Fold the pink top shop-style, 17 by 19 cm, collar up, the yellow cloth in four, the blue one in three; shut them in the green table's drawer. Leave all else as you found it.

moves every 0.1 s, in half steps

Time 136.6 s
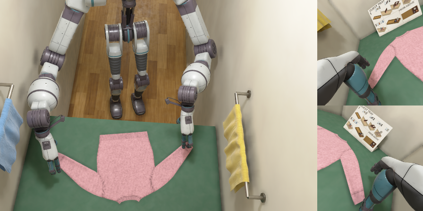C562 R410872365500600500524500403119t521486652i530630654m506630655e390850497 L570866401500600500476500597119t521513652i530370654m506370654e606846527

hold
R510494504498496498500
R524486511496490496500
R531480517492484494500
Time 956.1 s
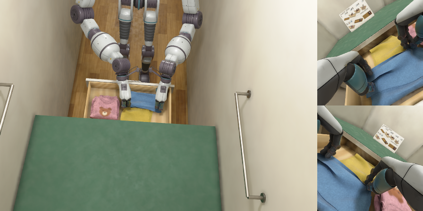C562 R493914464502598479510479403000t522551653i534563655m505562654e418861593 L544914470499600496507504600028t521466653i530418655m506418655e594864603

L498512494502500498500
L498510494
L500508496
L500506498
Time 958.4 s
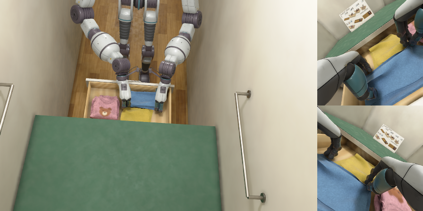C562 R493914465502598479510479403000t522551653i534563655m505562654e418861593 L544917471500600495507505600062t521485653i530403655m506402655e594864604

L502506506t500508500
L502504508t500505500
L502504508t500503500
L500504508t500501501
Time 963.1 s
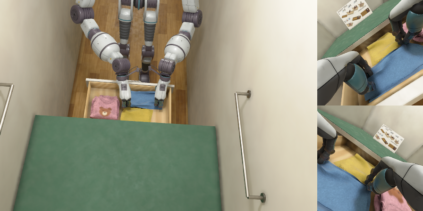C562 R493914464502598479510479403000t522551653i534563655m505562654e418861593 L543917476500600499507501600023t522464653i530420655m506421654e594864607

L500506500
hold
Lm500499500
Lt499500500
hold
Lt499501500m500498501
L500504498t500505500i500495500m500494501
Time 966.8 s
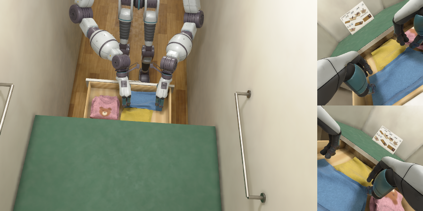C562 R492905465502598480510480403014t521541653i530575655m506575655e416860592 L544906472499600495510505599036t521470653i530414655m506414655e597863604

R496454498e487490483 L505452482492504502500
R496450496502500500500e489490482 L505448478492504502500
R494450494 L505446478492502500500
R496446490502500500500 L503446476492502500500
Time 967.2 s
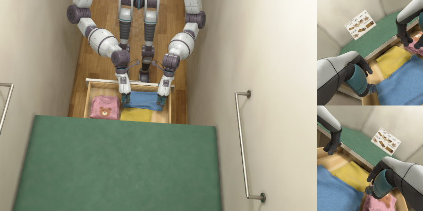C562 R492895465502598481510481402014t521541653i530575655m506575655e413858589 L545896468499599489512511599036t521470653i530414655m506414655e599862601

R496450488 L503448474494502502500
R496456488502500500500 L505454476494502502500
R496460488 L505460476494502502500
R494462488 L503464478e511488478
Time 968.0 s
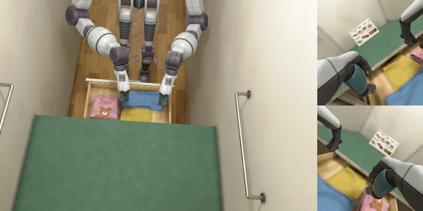C562 R490881460502599483510483402014t521541653i530575655m506575655e413854582 L546881459498599483514517597036t521470653i530414655m506414655e602858593

hold
R500498500
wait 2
L500502500
hold
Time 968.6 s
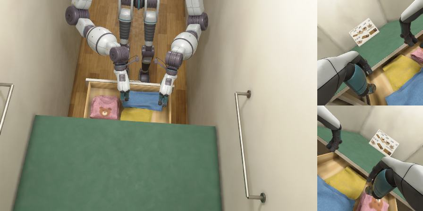C562 R490881460502598483510483402014t521541653i530575655m506575655e413854582 L546881459498598483514517597036t521470653i530414655m506414655e602858593

hold
hold
R499502522496500500500
R500502544494500500500
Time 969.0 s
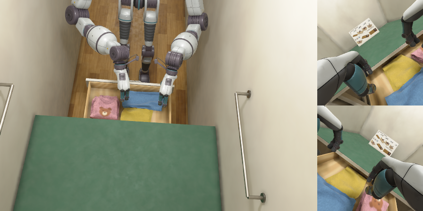C562 R490881463502598481510481402014t521541653i530575655m506575655e412855583 L546881459498598483514517597036t521470653i530414655m506414655e602858593

R500502556494498500500e476512547
R498502556492498500500e474508547
R500508560492500500500e478510555
R502508562492500498500
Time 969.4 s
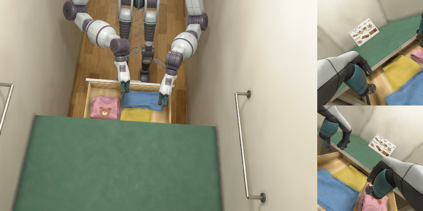C562 R490881474502597476511476404014t521541653i530575655m506575655e407857594 L546881459498598483514517597036t521470653i530414655m506414655e602858593

R501510568492500498500
R501512572492498500500
R501514578490498500500
R501518580488498500500e481506585
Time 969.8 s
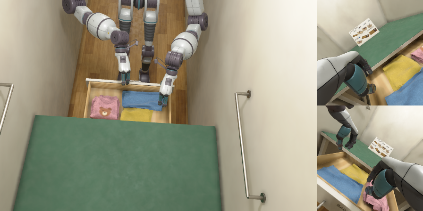C562 R490884492504595468511468406014t521541653i530575655m506575655e403859611 L546881459498598483514517597036t521470653i530414655m506414655e602858593

R503522586488500500500e482504591
R504526590488500498500e486500598
R506532590488498498500
R507538586488498500500
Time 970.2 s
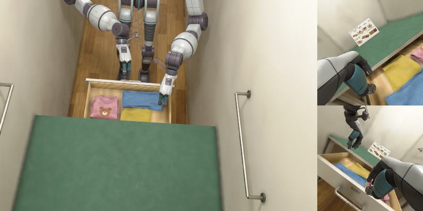C562 R491890511505591460512459409014t521541653i530575655m506575655e400859632 L546881459498598483514517597036t521470653i530414655m506414655e602858593

R505544574490498500500
R504548558490498500500e505492578
R500556544492500500500e507494564
R501564536494500498500e514496555
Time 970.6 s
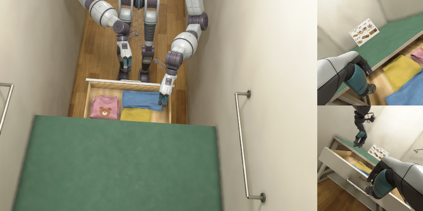C562 R492900523506588454512453412014t521541653i530575655m506575655e401858649 L546881459498598483514517597036t521470653i530414655m506414655e602858593

R501570528494498498500
R501564518494498500500
R500562510
R500556502498500500500e522508511
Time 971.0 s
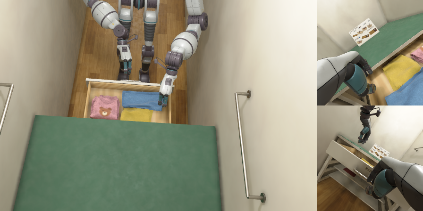C562 R492914526507587451513450414014t521541653i530575655m506575655e406859658 L546881459498598483514517597036t521470653i530414655m506414655e602858593

R498552494
R500546490
R500524490
hold
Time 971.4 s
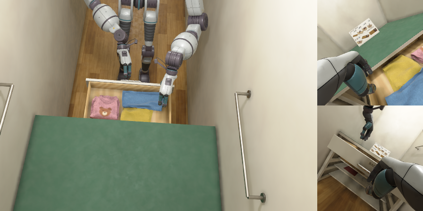C562 R492922525507586450513450415014t521541653i530575655m506575655e410860658 L546881459498598483514517597036t521470653i530414655m506414655e602858593

hold
L500500500
R500500500
hold
R500500494
R499500480
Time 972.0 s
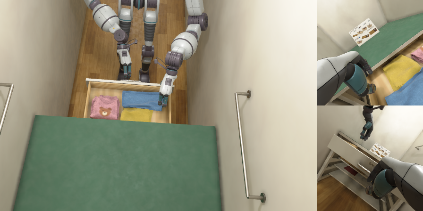C562 R492922524507587450513450414014t521541653i530575655m506575655e410861658 L546881459498598483514517597036t521470653i530414655m506414655e602858593

R499500470
R499500468
R499502466
R500502462m500504501
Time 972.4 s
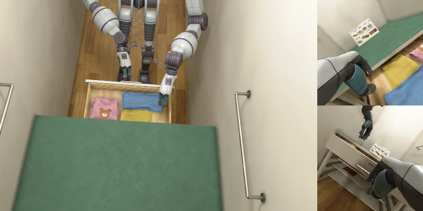C562 R492922518507586450513449415012t521541653i530575655m506571653e411862653 L546881459498598483514517597036t521470653i530414655m506414655e602858593

R500502460m500506502e494504460
R498502458
R498502456m499507502
R500502454m499508503
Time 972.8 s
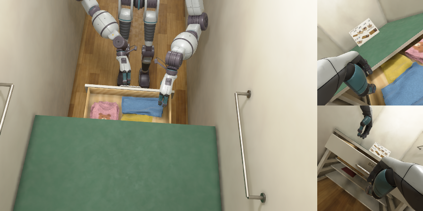C562 R491922510507586450513449415013t521541653i530575655m506572653e411863645 L546881459498598483514517597036t521470653i530414655m506414655e602858593

R500502450
R498502448m500507503
R498502446m500507502e496504448
R498500444m500507502
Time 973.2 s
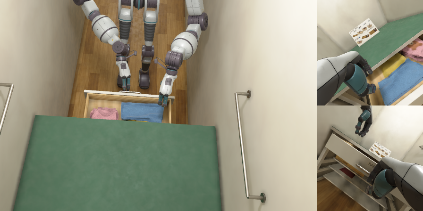C562 R491922499507586450513450415014t521541653i530575655m506574654e412865636 L546881459498598483514517597036t521470653i530414655m506414655e602858593

R498500442
R498500440
R498500442
R498500442
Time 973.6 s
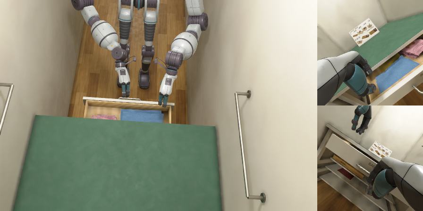C562 R491922487507586450513450415014t521541653i530575655m506575655e414865626 L546881459498598483514517597036t521470653i530414655m506414655e602858593

R500500442e502496444
R500502442
R498502442
R498502446
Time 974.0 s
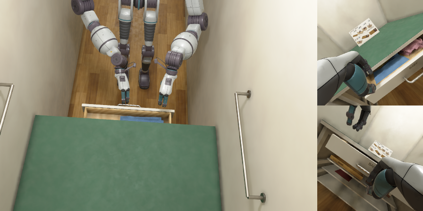C562 R491922475507586450513449415015t521541653i530575655m506576655e416865615 L546881459498598483514517597036t521470653i530414655m506414655e602858593

R498502448
R498502450
R500502452
R500502454e502492454
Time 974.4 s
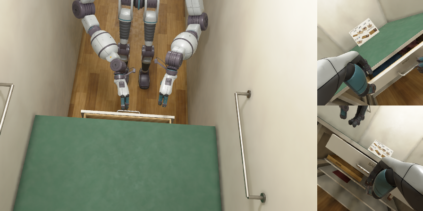C562 R491922465507586450513449415015t521541653i530575655m506576655e418864607 L546881459498598483514517597036t521470653i530414655m506414655e602858593

R500502456m499504501e500490456
R500502458e504492462
R500502462e507492466
R497502464m500504502e505492468
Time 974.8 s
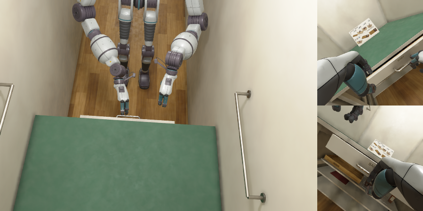C562 R491922458507586450513449415015t521541653i530575655m505576654e420863599 L546881459498598483514517597036t521470653i530414655m506414655e602858593

R497502464e505492468
R497502466m500504502e507492468
R499502474e505494476
R501502484m500503501e503496486
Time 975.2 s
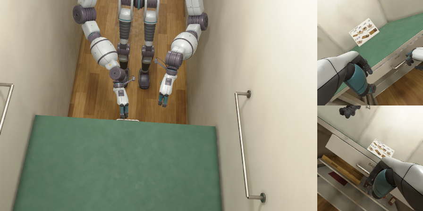C562 R490921451507586450513449415014t521541653i530575655m506575655e421862593 L546881459498598483514518597036t521470653i530414655m506414655e602858593

Re500498494
hold
hold
R500502494
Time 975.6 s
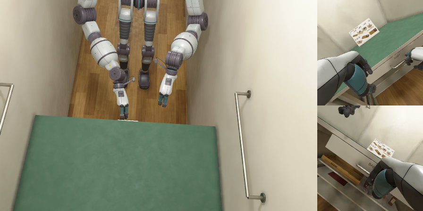C562 R490922450507586450513449415015t521541653i530575655m506576655e421862593 L546881459498598483514517597036t521470653i530414655m506414655e602858593

R500502490m500502500
R500504488
R500504488
R500502488
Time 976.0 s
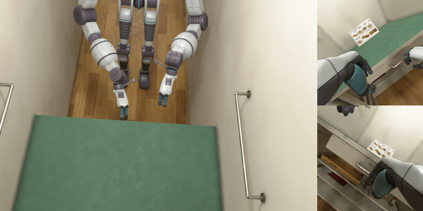C562 R490922448507586450513450415015t521541653i530575655m506577655e422861591 L546881459498598483514517597036t521470653i530414655m506414655e602858593

R498500488m500501500
R498500492500498500500m500499500
hold
hold
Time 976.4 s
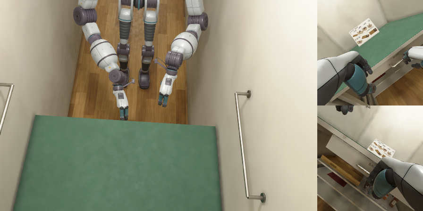C562 R490922447508586450513449415014t521541653i530575655m506574654e422861590 L546881459498598483514517597036t521470653i530414655m506414655e602858593

hold
R500502498m500503501
R500502496
R498502492m500504502
R498504492
R498504494m500506503
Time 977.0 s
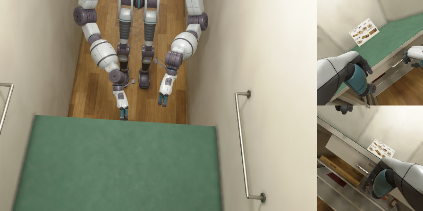C562 R490921446508586450513449415012t521541653i530575655m506571653e423861590 L546881459498598483514517597036t521470653i530414655m506414655e602858593

Rm500508503
Rm499509503
hold
R500504498t500498500i500501500m499512503 Lt500502500i500499500m500498500
R497502516t500495500i500505500m499516503 L500502506t500505500i500495500m500495500
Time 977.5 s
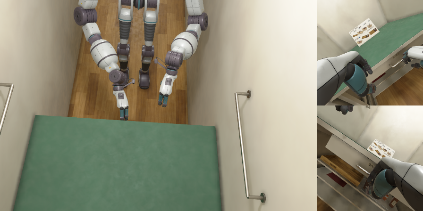C562 R490921446507586450513449415015t521540653i530576655m506575654e423861590 L546881459498598483514517597037t521471653i530413655m506413655e602858593

R497500534504500500500t500492500i500508500m500518502 L500502512498500500500t500509500i500492500m500492500
R496498546t500490500i500511500m500516500 L499500518t500511500i500490500m500490500
R496494550t500489500i500511500m500507498 L499498520496498502500t500511500i500489500m500489500
R494492550502500500500t500488500i500511500m500505499 L499500522t500511500i500489500m500489500
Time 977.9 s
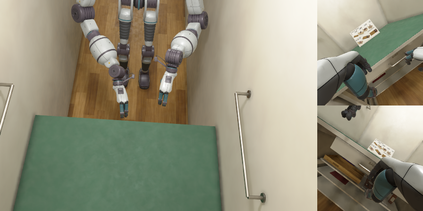C562 R490921455507587451513451414040t521530653i530587655m505593655e419862597 L546881463497598481514519597059t521481653i530402655m506402655e603859597

R492490544t500488500i500511500m500505499 L499502524t500511500i500489500m500490500
R492488540502500500500t500488500i500511500m500508500e467496523 L499498522498500500500m500493500
R490490540504500500500t500490500i500509500m500508500e465492521 L497502526496500500500
R490486542506500500500i500506500e467492521 L497502528496498500500
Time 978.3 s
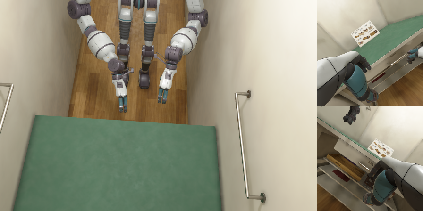C562 R488918465507588453513453413067t521514653i530601655m505602655e412861603 L546881469497598478513522597080t521492653i530392655m506392655e603860603

R490480540506502500500e469492521 L499498528496498500500
R490482540506502500500e469492519 L499502530
R490478538 L499502530498500500500
R493472536504500502500 L499500526496498500500
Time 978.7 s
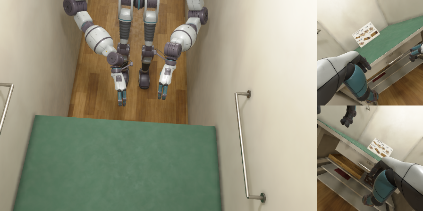C562 R486914473507589456513455412070t521513653i530603655m505603655e405860608 L545881474497597477512524596080t521492653i530392655m506392655e604861610

R491472536506502502500 L499500526496498502500
R491470536506502500500 L499500524
R491468536506502500500 L501500524498500500500
R491466534 L499500520
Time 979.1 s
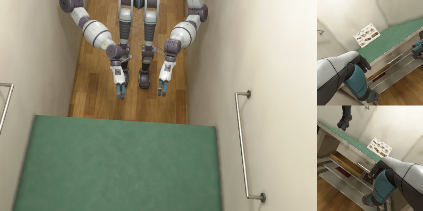C562 R483906482505591459511459409070t521513653i530603655m505603655e399858612 L545881480497596474511526596080t521492653i530392655m506392655e604862616

R491464532504500500500e468484509 L499502520498498500500
R489462532506502500500e466482505 L499502518
R491462528506502502500 L497500516498500500500
R495478518
